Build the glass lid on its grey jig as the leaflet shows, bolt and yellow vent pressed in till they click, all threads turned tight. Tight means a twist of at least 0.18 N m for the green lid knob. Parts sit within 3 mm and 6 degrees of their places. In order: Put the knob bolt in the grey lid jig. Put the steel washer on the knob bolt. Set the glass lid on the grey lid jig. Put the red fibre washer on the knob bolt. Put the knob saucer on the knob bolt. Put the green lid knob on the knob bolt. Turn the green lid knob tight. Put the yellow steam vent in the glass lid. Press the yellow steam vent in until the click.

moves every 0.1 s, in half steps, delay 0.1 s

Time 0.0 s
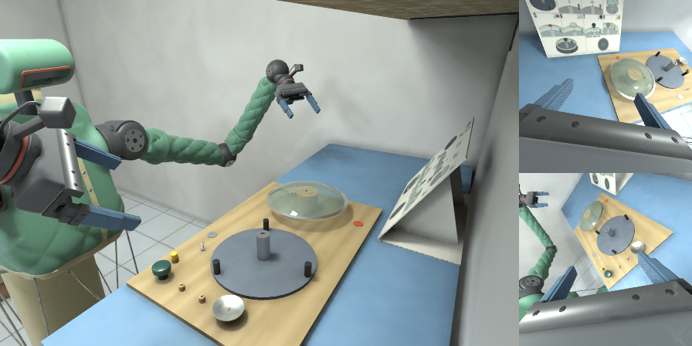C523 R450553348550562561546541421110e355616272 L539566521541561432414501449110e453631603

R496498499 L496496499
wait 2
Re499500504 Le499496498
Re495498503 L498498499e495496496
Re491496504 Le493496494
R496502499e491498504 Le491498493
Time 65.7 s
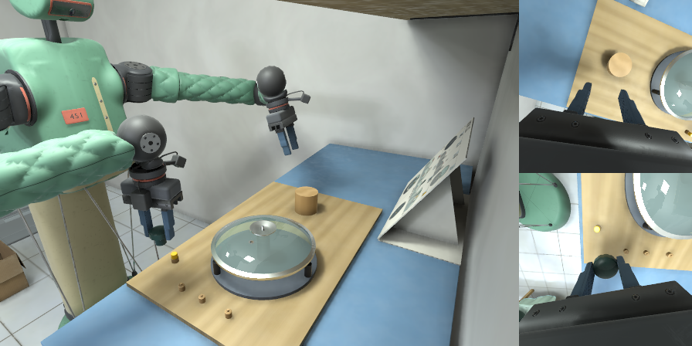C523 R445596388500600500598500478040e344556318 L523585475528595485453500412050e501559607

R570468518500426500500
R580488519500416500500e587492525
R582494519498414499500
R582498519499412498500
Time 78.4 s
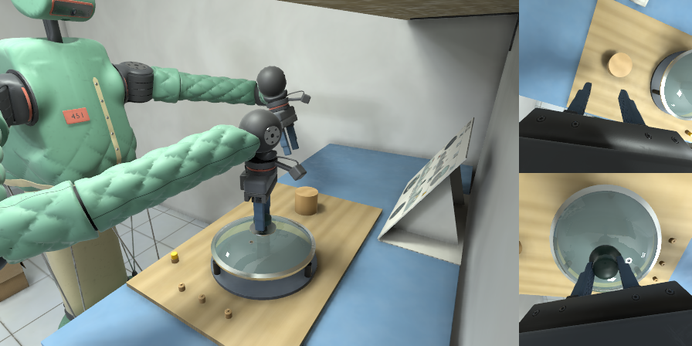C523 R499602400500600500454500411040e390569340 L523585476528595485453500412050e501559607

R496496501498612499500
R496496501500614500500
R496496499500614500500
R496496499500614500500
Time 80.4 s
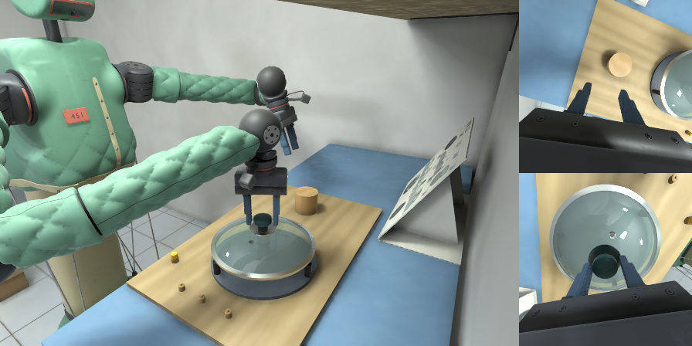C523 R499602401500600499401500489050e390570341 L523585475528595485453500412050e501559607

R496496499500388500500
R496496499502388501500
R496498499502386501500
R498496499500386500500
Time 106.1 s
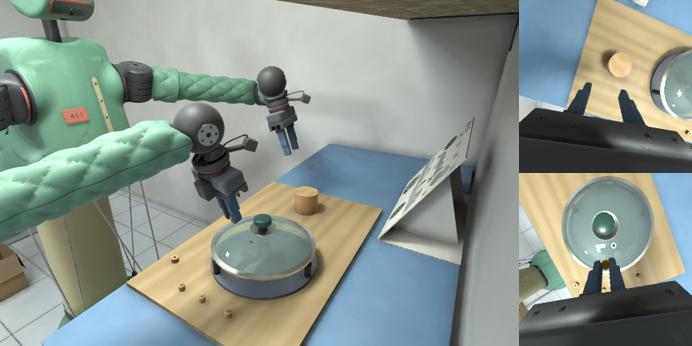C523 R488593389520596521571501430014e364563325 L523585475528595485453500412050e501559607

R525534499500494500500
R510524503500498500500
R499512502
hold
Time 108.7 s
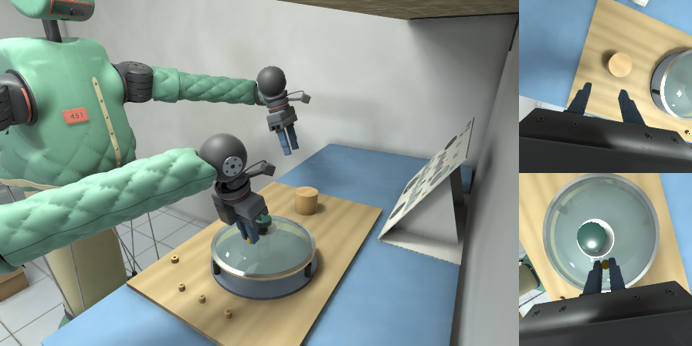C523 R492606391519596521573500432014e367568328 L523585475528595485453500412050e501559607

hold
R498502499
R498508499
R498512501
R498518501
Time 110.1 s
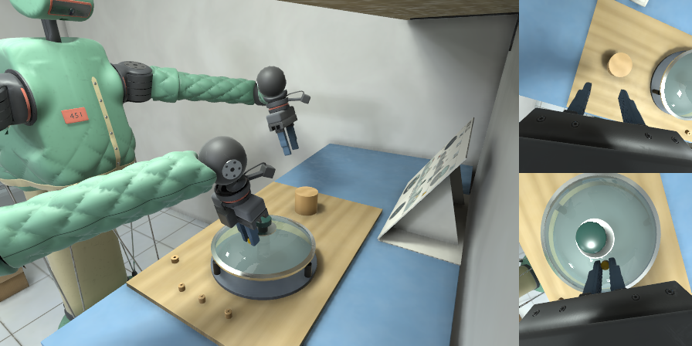C523 R493607391520596522573500432014e367569328 L523585475528595485453500412050e501559607

R496494499
hold
hold
hold
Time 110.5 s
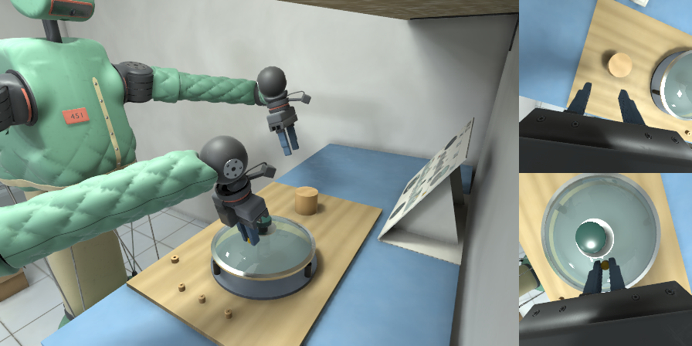C523 R493606391519596521573500432014e367569328 L523585475528595485453500412050e501559607

hold
R496496499
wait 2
R496494499
R498490499
hold
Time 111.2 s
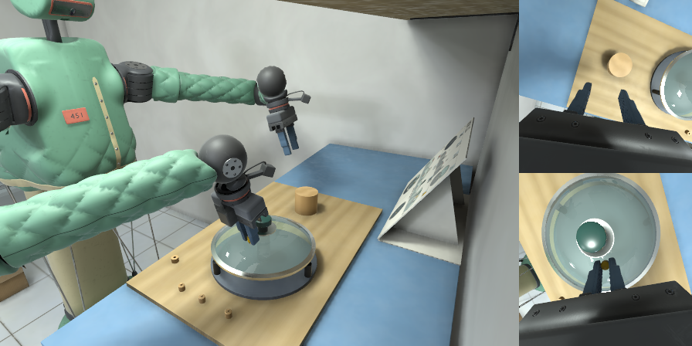C523 R492606391520596521573500432014e367568328 L523585476528595485453500412050e501559607

hold
hold
R498504501
R498512501
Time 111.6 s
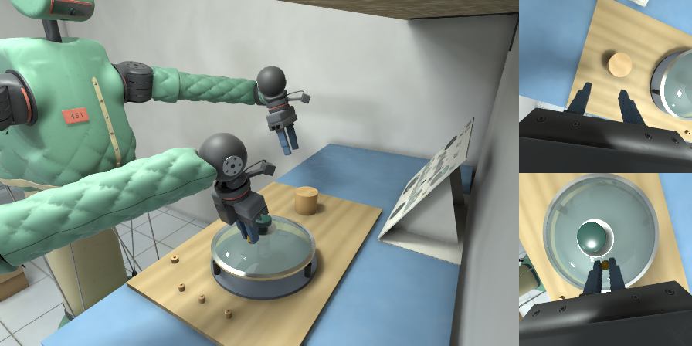C523 R493606391519596521573500432014e367568328 L523585475528595485453500412050e501559607

R498518501
R498518499
R498524501
R498530501
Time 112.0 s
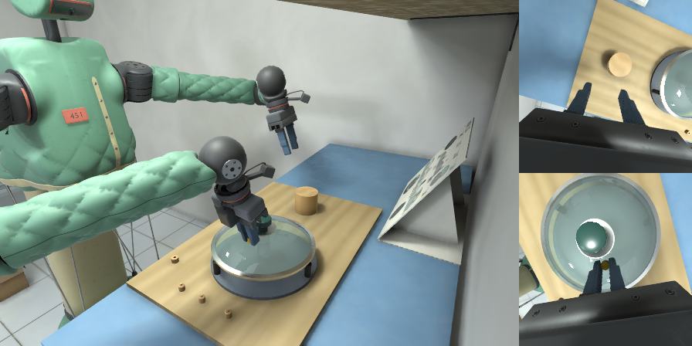C523 R493607391520595522573500432014e367569328 L523585476528595485453500412050e501559607

hold
R498532501
hold
hold
R498526501
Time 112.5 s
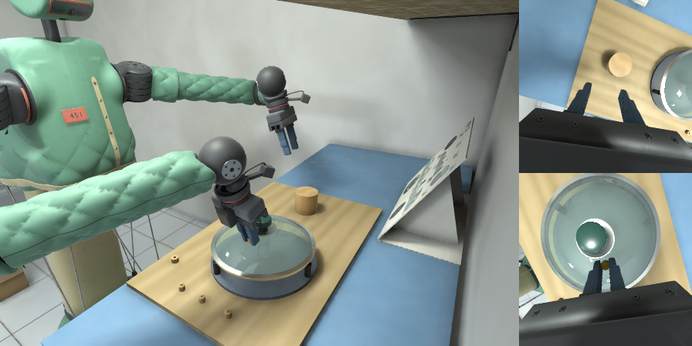C523 R493607391520595522573500432014e367570328 L523585476528595485453500412050e501559606

R498520499
R498512499
R496506499
R496500499
R496494499
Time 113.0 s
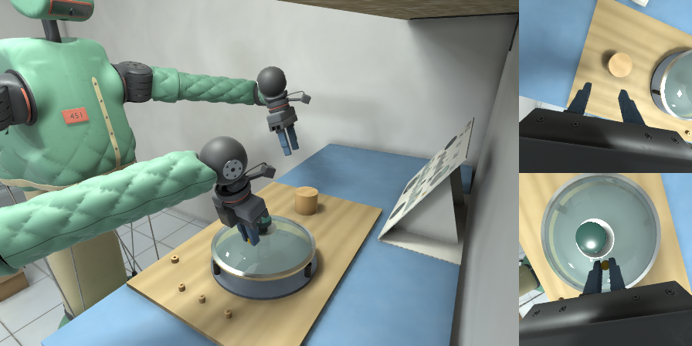C523 R493607391520596522573501432014e367569328 L523585475528595485453500412050e501559607

hold
hold
hold
hold
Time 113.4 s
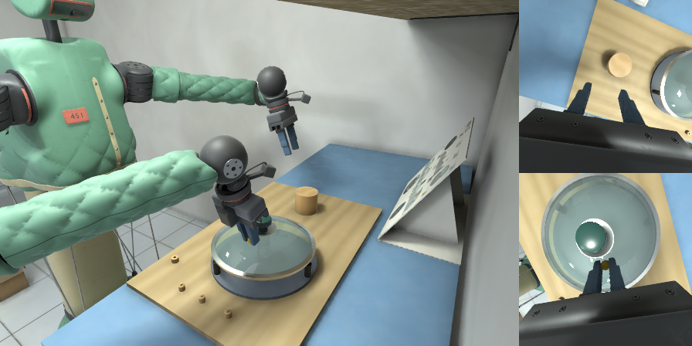C523 R493606391519596521573500432014e367569328 L523585475528595485453500412050e501559607

hold
R496494499
R496490499
hold
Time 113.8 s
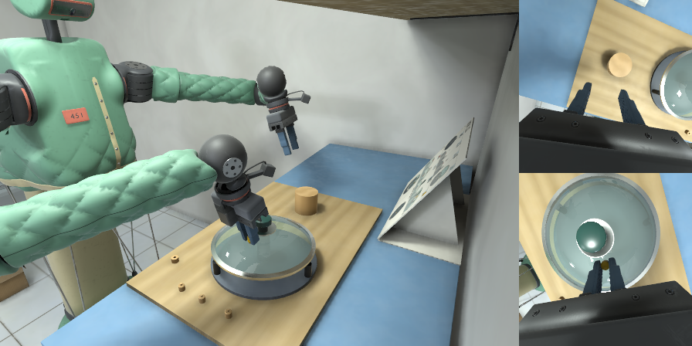C523 R493606391520596521573500432014e367569328 L523585475528595485453500412050e501559607

hold
hold
R498502501
R499508502
R499514502
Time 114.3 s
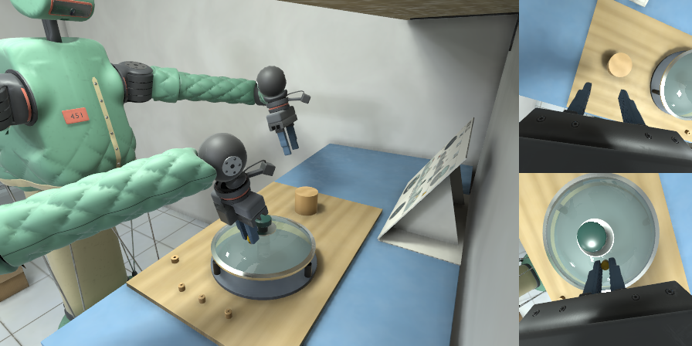C523 R492606391519596521573500432014e367569328 L523585475528595485453500412050e501559607

R498516499
R498520501
R498528501
R498534501
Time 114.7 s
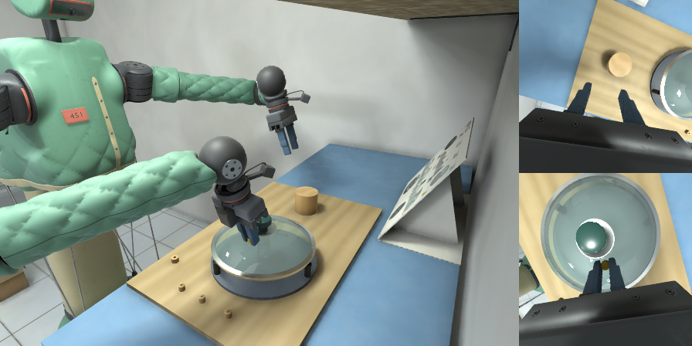C523 R493607391520596521573500432014e367570328 L523585476528595485453500412050e501559607

R499538502
R499540502
hold
hold
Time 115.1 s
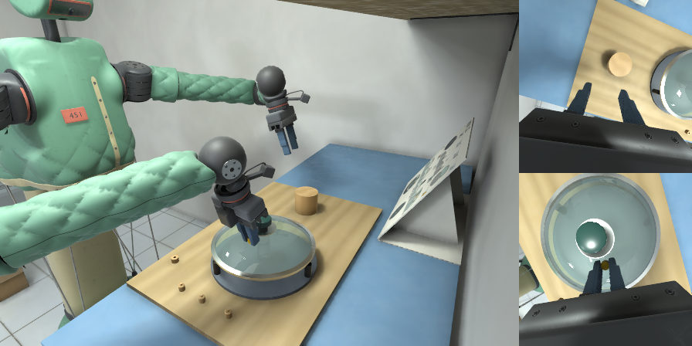C523 R493607391520595522573500432014e367570328 L523585476528595485453500412050e501559606

R498532501
R498526501
R498518499
R496508499
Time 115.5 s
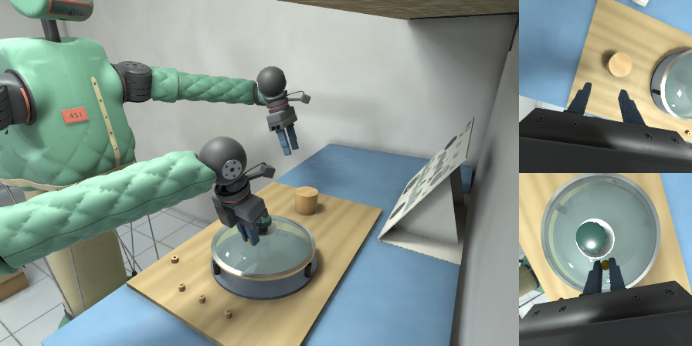C523 R493607391520596522573500432014e367570328 L523585475528595485453500412050e501559606

R496502499
R496496499
R496494499
hold
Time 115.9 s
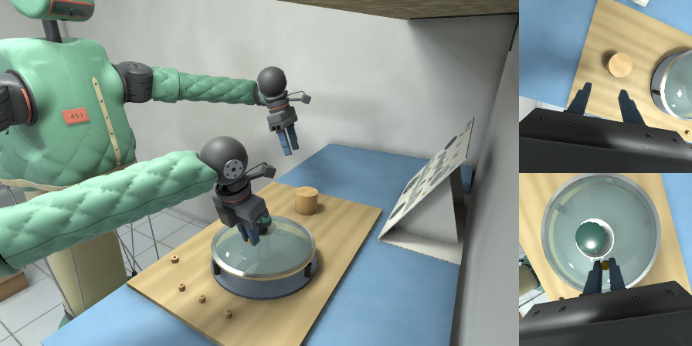C523 R493607391519596522573501432014e367569328 L523585475528595485453500412050e501559607

hold
hold
hold
hold
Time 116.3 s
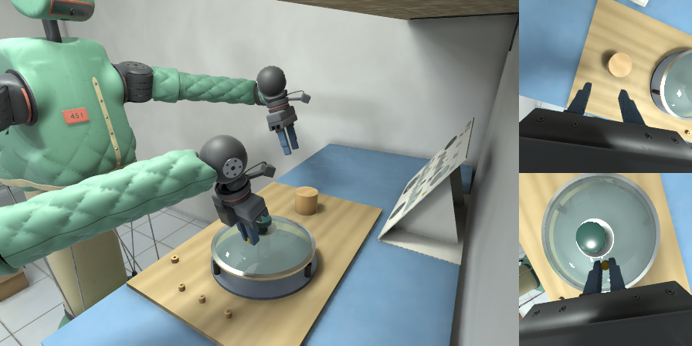C523 R493606391519596521573500432014e367569328 L523585475528595485453500412050e501559607

R496494499
R496492499
R496492499
hold
hold
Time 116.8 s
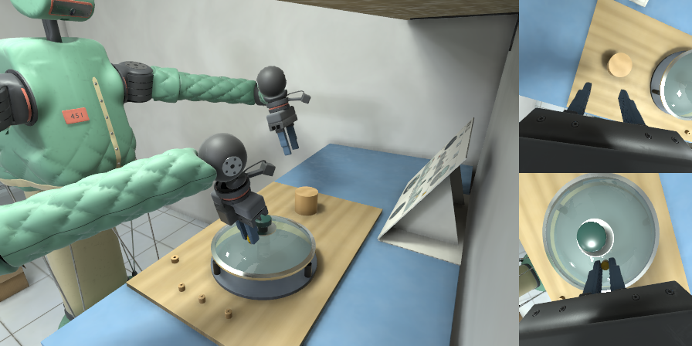C523 R492605391519596521573500432014e367569328 L523585475528595485453500412050e501559607

hold
hold
R498498501
hold
hold
R498498499
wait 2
R498500499
R498502499
R498504499
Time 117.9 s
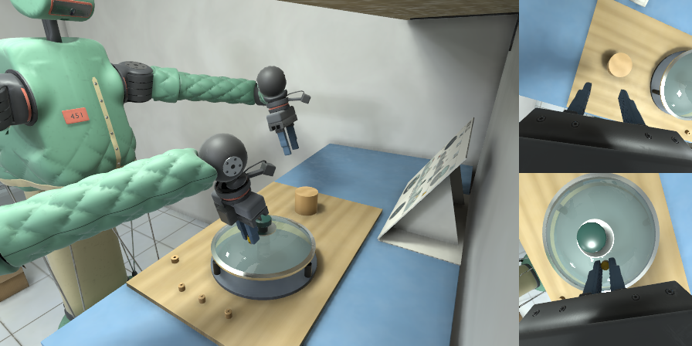C523 R493606391519596521573500432014e367569328 L523585475528595485453500412050e501559607

R496504499500500500510
hold
hold
hold
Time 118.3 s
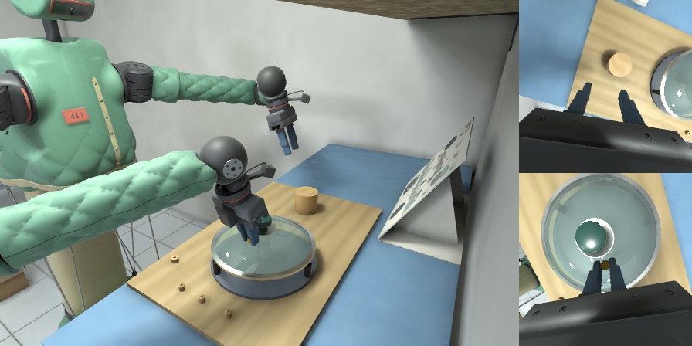C523 R493607391519596521573500432024e367569328 L523585475528595485453500412050e501559607

hold
R498498501
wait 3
R498490499
R498482499
R499476502
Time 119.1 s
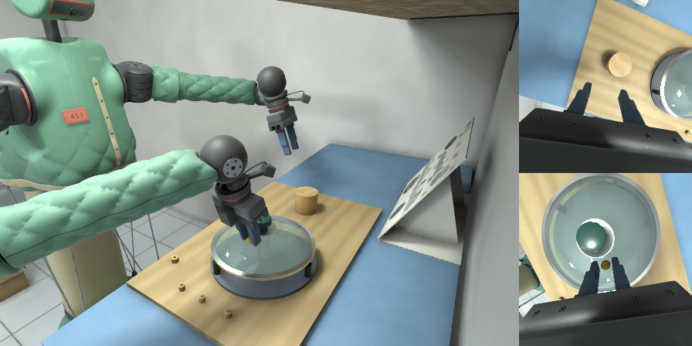C523 R493605391519596521573500432024e367569328 L523585475528595485453500412050e501559607

R501476504
R504484507
R506492508
R503496505
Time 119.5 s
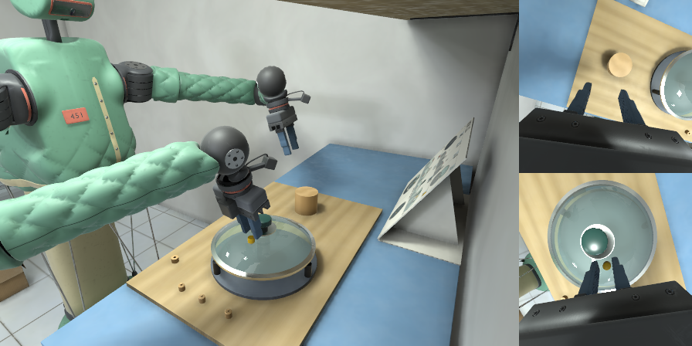C523 R494602392519596521573500432024e369568329 L523585476528595485453500412050e501559607

hold
R496496499501500498476
hold
hold
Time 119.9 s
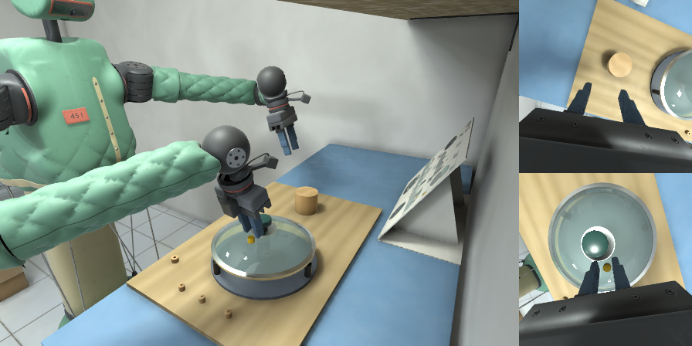C523 R494602393520596522573500432003e369568329 L523585475528595485453500412050e501559607

hold
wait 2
R498500499
R498504499
R498506501
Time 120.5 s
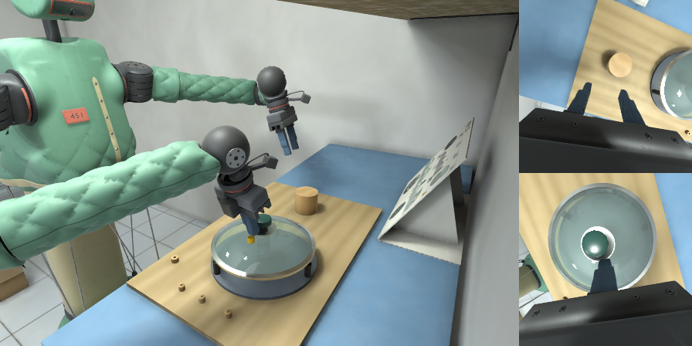C523 R494603393520596522573500432000e369568329 L523585476528595485453500412050e501559607

R498504501
hold
hold
R496506499
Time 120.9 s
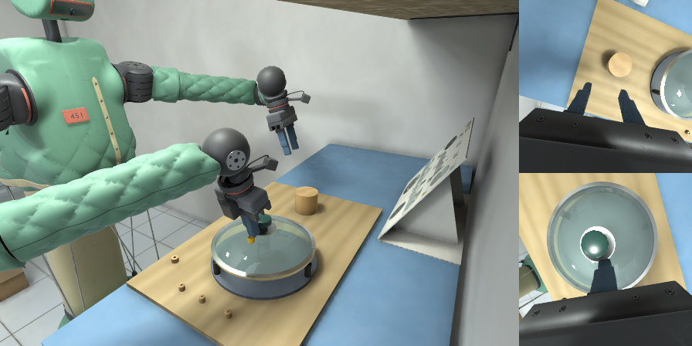C523 R494603393520596521573500432000e369568329 L523585475528595485453500412050e501559607

R498510499
R498516501
R498520501
R498526501
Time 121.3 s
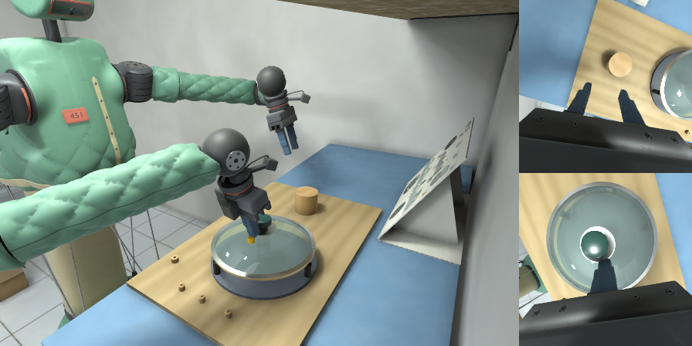C523 R494604393521595521573500432000e369568329 L523585476528595485453500412050e501559607

R498528501 L499498498
R498528501
hold
hold
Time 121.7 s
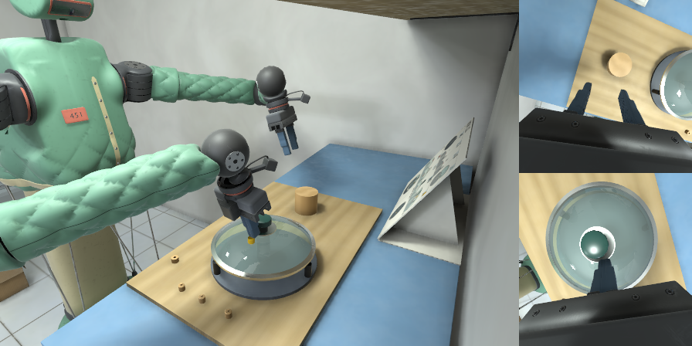C523 R494604393521595521573499432000e369569329 L523585475528595485453500412050e501559606

R498520501
R498514501
R496508499
R496502499
R496500501
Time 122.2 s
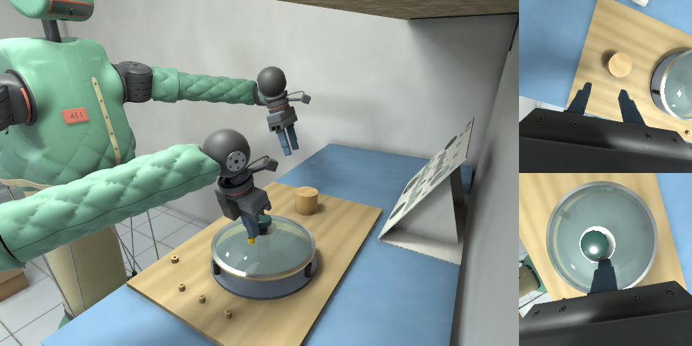C523 R494604393520596522573500432000e369569329 L523585475528595485453500412050e501559606

hold
hold
R496496499
R496492499500500500526
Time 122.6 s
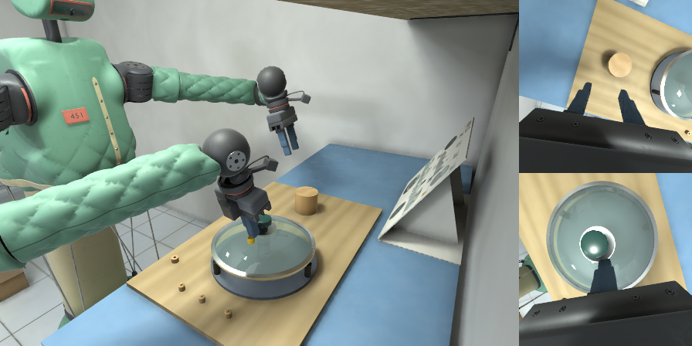C523 R494604393520596522573500432000e369568329 L523585475528595485453500412050e501559607

hold
R498494501
hold
hold
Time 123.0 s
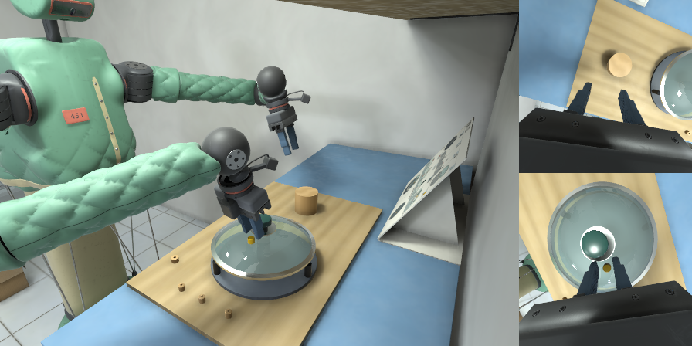C523 R494603393520596522573500432026e369568329 L523585475528595485453500412050e501559607

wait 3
R495502496
R491508493
R490512491
R490512491
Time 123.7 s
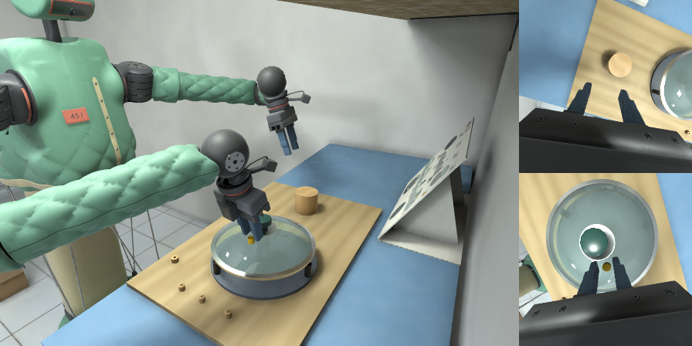C523 R493605392520596522573500432026e368569328 L523585475528595485453500412050e501559607

hold
hold
R498498499500500500474
hold
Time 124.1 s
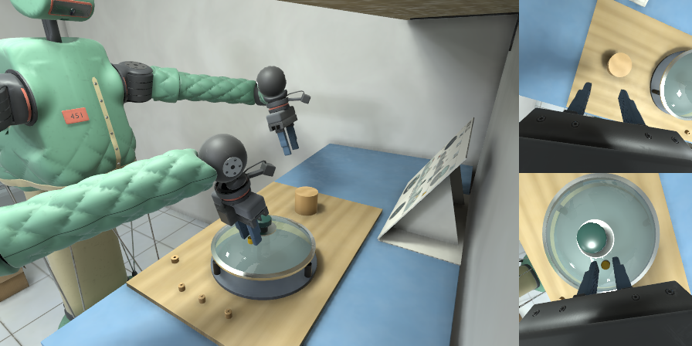C523 R493606391520596522573500432026e367569328 L523585475528595485453500412050e501559607

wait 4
R498496499
R498494499
hold
hold
hold
R496494499500500500510
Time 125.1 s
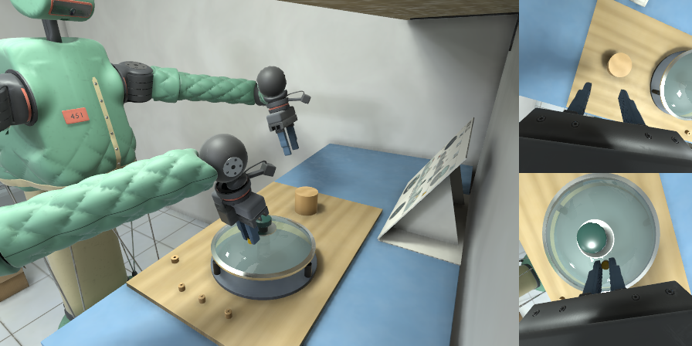C523 R493606391520596521573500432014e367569328 L523585475528595485453500412050e501559607

R496494499500500500509
hold
hold
hold
hold
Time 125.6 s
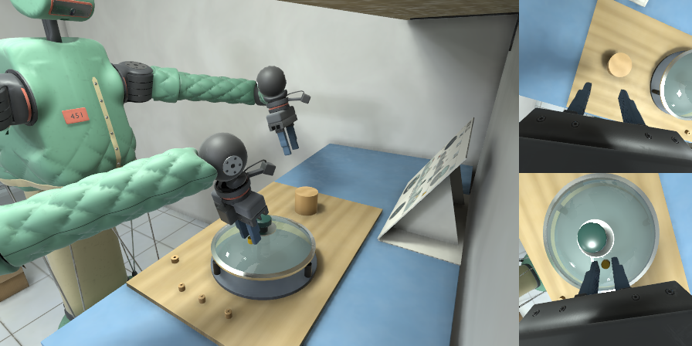C523 R493605391519596521573500432023e367569328 L523585475528595485453500412050e501559607

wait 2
R497486497
R493474494
R486456490501502498500e496478493
R477444485501506498507e489472488
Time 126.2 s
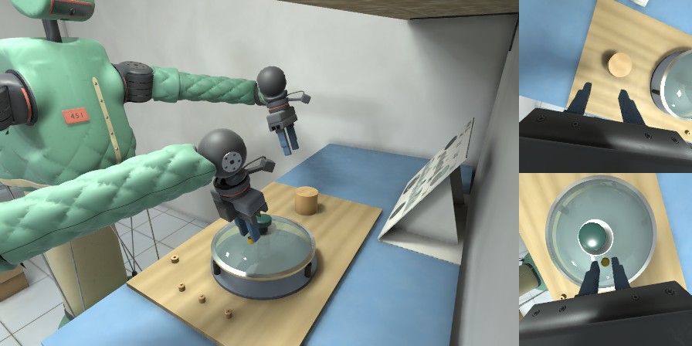C523 R492601390520596522573500432023e366566327 L523585475528595485453500412050e501559607

R464442479501520498500e473478484
R452454478501534498516
R444464476501544498500
R441470475501548498508
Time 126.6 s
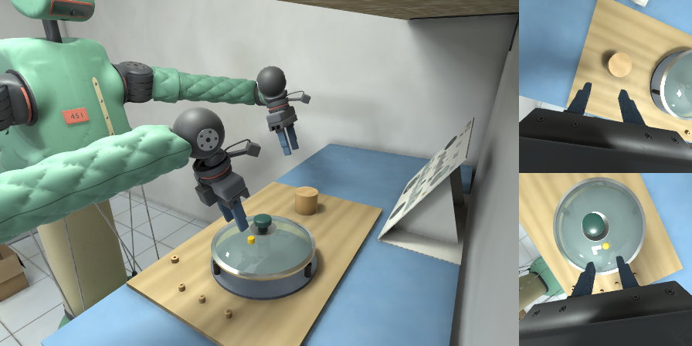C523 R483591385526595517556499417039e357562322 L523585475528595485453500412050e501559607

R436474476501550496500
R436472476501550496507
R438472476503548497500
R444474478502546499505
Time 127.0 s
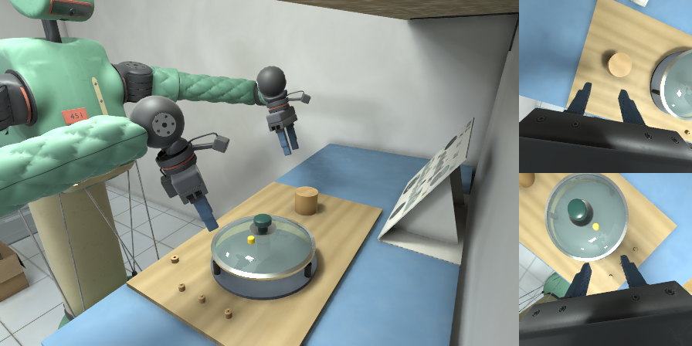C523 R470586381533594507523499403054e343559318 L523585475528595485453500412050e501559607

R452480480501540498500
R461482485501530498500
R472488490500520500500
R481492493500514500500
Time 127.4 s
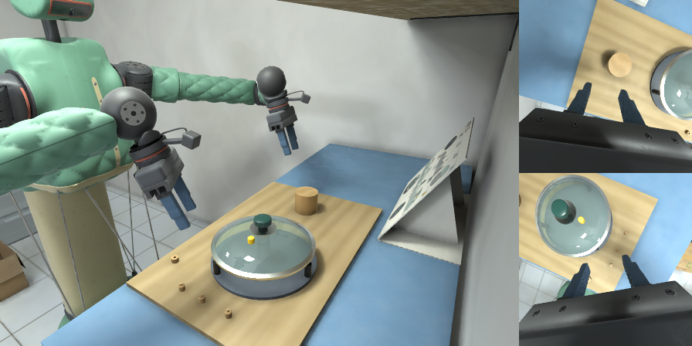C523 R462583377534594500500500400059e336558317 L523585475528595485453500412050e501559607

R492494498
hold
hold
R498498501
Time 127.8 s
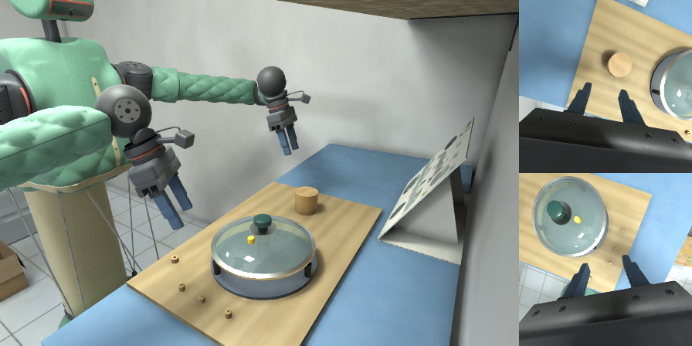C523 R461582376534594499497500400059e335558317 L523585475528595485453500412050e501559607

hold
hold
hold
hold
